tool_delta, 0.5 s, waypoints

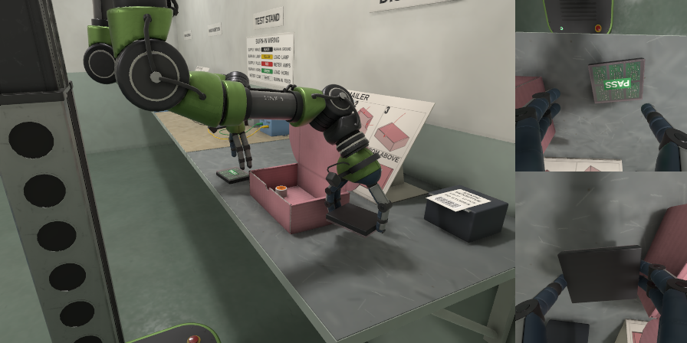R 206 337 623, 8 99 7, -65 0 76, 94, tips 0 -55 146, 12 57 147, -12 56 147. L -64 329 1008, 10 100 1, -34 2 94, 115, tips 0 67 145, 12 -65 147, -12 -66 147. Base. Camera 403, -1 35 94, 100 2 0

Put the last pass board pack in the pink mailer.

R500500500500500500485t500520500i500482501m500482500 L519528531495498477499t500500501i500500500m500500500 B500500500
